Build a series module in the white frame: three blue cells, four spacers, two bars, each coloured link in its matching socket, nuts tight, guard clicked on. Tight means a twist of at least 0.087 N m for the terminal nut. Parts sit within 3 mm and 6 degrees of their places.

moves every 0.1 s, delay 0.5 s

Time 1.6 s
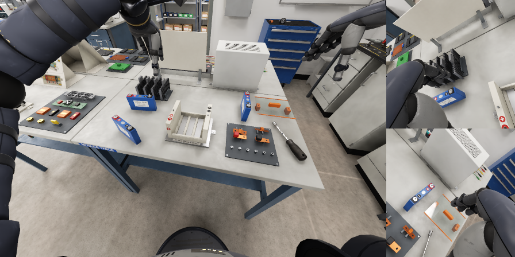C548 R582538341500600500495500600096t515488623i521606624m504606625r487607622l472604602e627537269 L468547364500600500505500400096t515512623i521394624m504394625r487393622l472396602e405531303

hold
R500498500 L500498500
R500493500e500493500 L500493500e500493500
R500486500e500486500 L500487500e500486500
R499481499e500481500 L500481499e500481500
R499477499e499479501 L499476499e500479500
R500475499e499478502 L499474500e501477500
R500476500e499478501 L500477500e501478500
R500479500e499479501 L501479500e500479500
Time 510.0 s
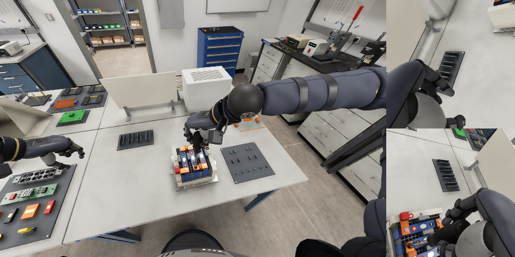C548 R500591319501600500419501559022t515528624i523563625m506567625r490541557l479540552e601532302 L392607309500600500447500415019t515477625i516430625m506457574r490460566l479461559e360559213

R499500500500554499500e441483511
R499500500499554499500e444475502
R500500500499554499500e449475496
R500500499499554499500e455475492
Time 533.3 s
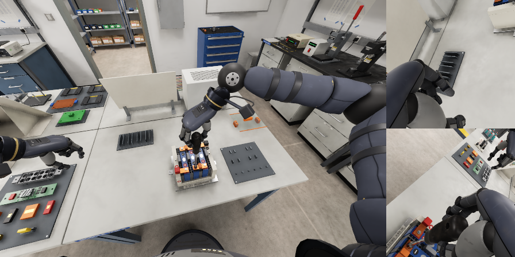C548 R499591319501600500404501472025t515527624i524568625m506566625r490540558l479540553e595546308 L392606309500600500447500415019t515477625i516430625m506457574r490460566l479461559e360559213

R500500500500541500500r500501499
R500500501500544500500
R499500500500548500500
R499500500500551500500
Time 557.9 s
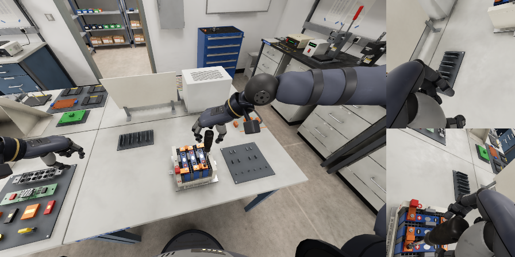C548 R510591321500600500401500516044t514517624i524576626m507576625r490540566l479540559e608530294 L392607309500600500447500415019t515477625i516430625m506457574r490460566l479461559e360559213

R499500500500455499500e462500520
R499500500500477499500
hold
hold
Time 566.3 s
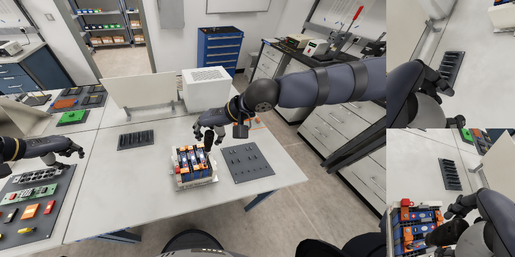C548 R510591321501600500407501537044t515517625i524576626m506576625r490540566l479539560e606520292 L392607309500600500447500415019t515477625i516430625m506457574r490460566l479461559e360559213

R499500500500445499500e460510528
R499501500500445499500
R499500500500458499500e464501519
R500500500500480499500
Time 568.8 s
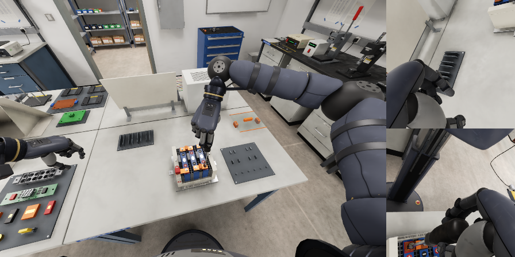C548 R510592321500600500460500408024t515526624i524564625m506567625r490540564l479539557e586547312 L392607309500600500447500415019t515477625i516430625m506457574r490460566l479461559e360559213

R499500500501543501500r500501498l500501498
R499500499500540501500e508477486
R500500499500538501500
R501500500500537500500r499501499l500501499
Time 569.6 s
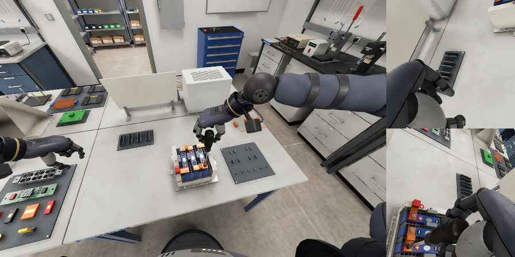C548 R510592321501600500403501523024t515526624i523564625m506566625r490541557l479541552e609534295 L392607309500600500447500415019t515477625i516430625m506457574r490460566l479461559e360559213

R499500500500549500500e458485526
R499500500500552500500
R499500500500554499500e442485525
R500500500500556499500e440483519
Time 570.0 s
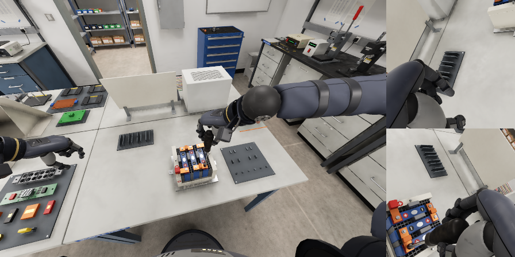C548 R510591321501600500430501571024t515526624i523564625m506566625r490542557l478541551e607531296 L392607309500600500447500415019t515477625i516430625m506457574r490460566l479461559e360559213

R500500500500556499500e441470507
R500500499500556499500e445467499
R500500499500556499500e455481499
R500500499499556499500e464487498
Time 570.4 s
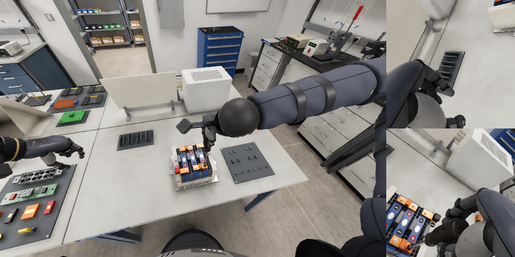C548 R510592321499600500494500600024t515526624i523564625m506566625r490543556l478542551e590526306 L392607309500600500447500415019t515477625i516430625m506457574r490460566l479461559e360559213

R501500499498553499500e460470485
R500500499499545499500e451451468
R499500499500539500500e448455462
R499499500501533501500e457472469
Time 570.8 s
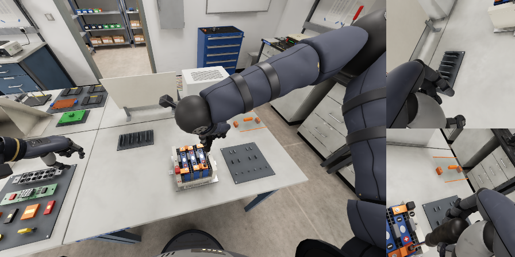C548 R510592321499600501570500571024t515526624i523564625m506566625r490543556l478542551e566515310 L392607309500600500447500415019t515477625i516430625m506457574r490460566l479461559e360559213

R499499501500519501500e477488484
hold
hold
hold
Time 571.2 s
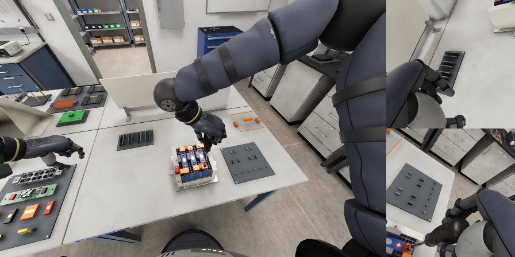C548 R510592321501600500600499502024t514526624i523564625m506566625r490543556l478542551e548502303 L392607309500600500447500415019t515477625i516430625m506457574r490460566l479461559e360559212

hold
hold
R499500498
hold
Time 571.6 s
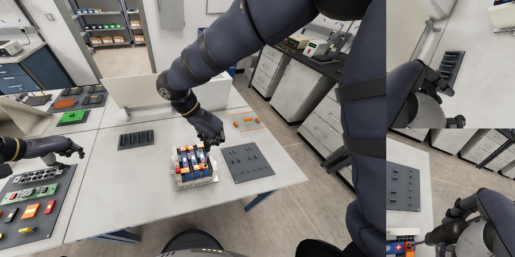C548 R510592321500600500596500471024t515526624i523564625m506566625r490543556l478542551e537495295 L392607309500600500447500415019t515477625i516430625m506457574r490460566l479461559e361559213

hold
hold
R500499499
Rt502517495m500493498
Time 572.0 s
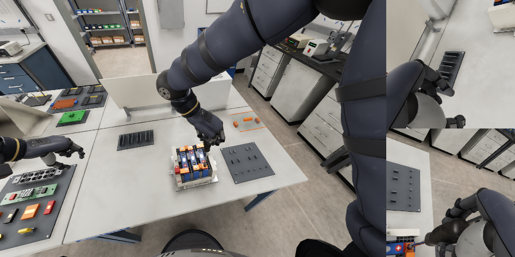C548 R510592321500600500596500471024t515526624i523564625m506566625r490543556l478542551e536495295 L392607309500600500447500415019t515477625i516430625m506457574r490460566l479461559e360559213

Rt501508498i499495499m500497499
R500500500500498499500t500499500i500501500m500500499
R501500500500497500500t500498500i500502500m500501500
R501500500500497500500t500498500i500503500m500503500e504501502
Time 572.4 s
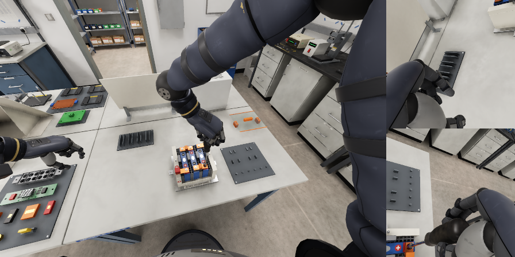C548 R510592321500600500596500471024t515526624i523564625m506566625r490543556l478542551e536494295 L392607309500600500447500415019t515477625i516430625m506457574r490460566l479461559e360559213

R501500499500484500500t500497500i500504500m500504500e514505507
R500500499500463500500t500493500i500509500m500508500r500498502l500499501e524506510
R501500500500449500500i500508500r500497504l500499503e529503508
R501500500500446500500i500506500r500498507l501497504e537509512
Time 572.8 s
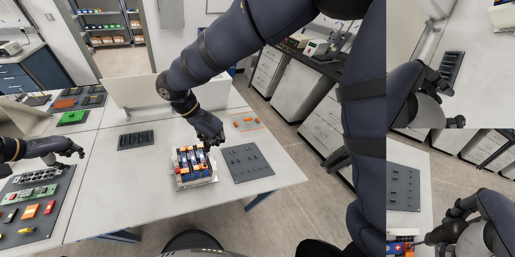C548 R510592321501600500596499472025t515525624i523565625m506567625r490543556l478542551e536494295 L392607309500600500447500415019t515477625i516430625m506457574r490460566l479461559e360559213

R500499499500446500500m501502500l501499505e545517516
R500500500500446500500r500500504e549520514
R500500501500446500500l500500502e551518507
R500500501500446501500r500500502l500500502
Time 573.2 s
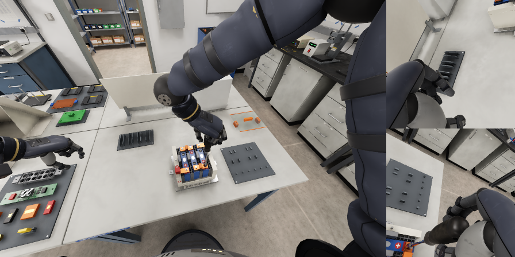C548 R510591320501600500600499501035t515521624i524570625m506572625r490543556l478541551e542496297 L392607309500600500447500415019t515477625i516430625m506457574r490460566l479461559e360559213

R500500500500446501500r500500502e556510490
R501500499500445500500l500500502
R501500500500447500500e557518482
R501500501500451501500
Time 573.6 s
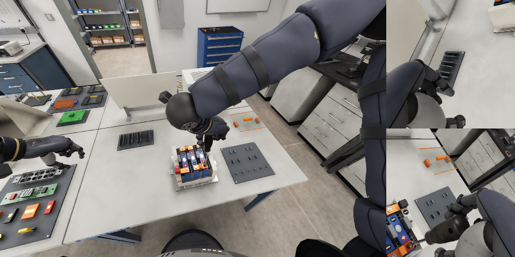C548 R510591321501600500567500575044t515517624i524576625m506576625r490540563l479539557e561502303 L392607309500600500447500415019t515477625i516430625m506457574r490460566l479461559e360559213

R501500501500455501500e538513481
R500500501500461501500
R499499501499467501500
R500500501499469500500
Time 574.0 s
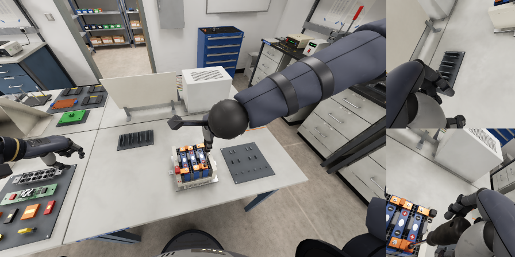C548 R509592321501600500489501599045t515517624i524576625m507577625r490540566l479539559e585508300 L392607309500600500447500415019t515477625i516430625m506457574r490460566l479461559e360559213

R500500501500469500500e512520501
R500500501500469501500e514536507
R501500501500469501500e511544511
R501500501500466500500e504547515
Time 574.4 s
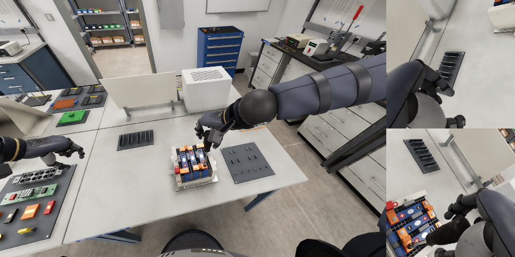C548 R509592320501600501429500570045t515517624i524576625m507577625r490540566l478539559e601514292 L392607309500600500447500415019t515477625i516430625m506457574r490460566l479461559e360559213

R500501501500458500500e494549520
R500501501500452500500
R499500500500448500500
R499500500500446500500
